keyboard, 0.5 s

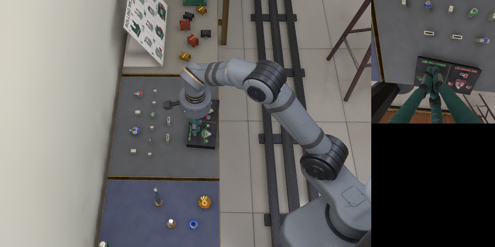R -6 1305 818, -1 100 1, -74 -2 67, 2. Base. Camera 1345, -2 84 54, 100 3 0

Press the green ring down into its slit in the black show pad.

> x2
